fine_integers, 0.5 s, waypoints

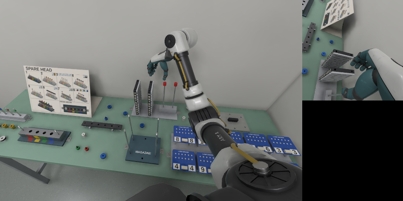R 556 -339 310, 0 0 -100, 86 51 0, 59, tips 15 10 124, 21 84 126, 4 84 125, -12 84 122, -27 85 110. Base. Head -28 45. Camera 68 -43 713, 62 -33 -71, -47 -88 0
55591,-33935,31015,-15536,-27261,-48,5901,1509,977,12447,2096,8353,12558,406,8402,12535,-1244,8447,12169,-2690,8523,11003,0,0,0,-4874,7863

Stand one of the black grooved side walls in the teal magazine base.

64386,-26654,24975,-9978,-29786,-24,4570,1510,1748,12400,2097,7729,12514,404,7852,12501,-1243,7788,12169,-2766,8009,10893,-7,16,1,-4867,7866
